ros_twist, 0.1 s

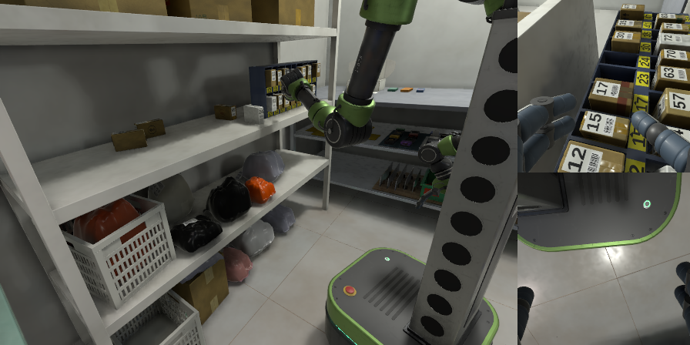R 32 -219 525, 0 0 -100, 100 0 0, 126, tips 0 -75 146, 12 74 147, -12 74 147. L 681 -48 994, 75 -63 23, 17 -15 -97, 51, tips 0 34 145, 12 -33 146, -12 -34 147. Base. Camera -251 813 1114, 74 -52 -41, -60 -80 -6

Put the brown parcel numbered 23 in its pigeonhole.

right_twist: {linear: {x: 0.000, y: 0.000, z: 0.000}, angular: {x: 0.00, y: 0.00, z: 0.00}}
right_gripper: {position: 0.126}
right_thumb: {thumb_x: 0.000, thumb_y: 0.000, thumb_z: 0.000}
right_index: {index_x: 0.000, index_y: 0.000, index_z: 0.000}
right_middle: {middle_x: 0.000, middle_y: 0.000, middle_z: 0.000}
left_twist: {linear: {x: 0.000, y: 0.000, z: 0.000}, angular: {x: 0.11, y: 0.03, z: -0.09}}
left_gripper: {position: 0.051}
left_thumb: {thumb_x: 0.000, thumb_y: 0.000, thumb_z: 0.000}
left_index: {index_x: 0.000, index_y: 0.000, index_z: 0.000}
left_middle: {middle_x: 0.000, middle_y: 0.000, middle_z: 0.000}
cmd_vel: {linear: {x: 0.000, y: 0.000}, angular: {z: 0.00}}
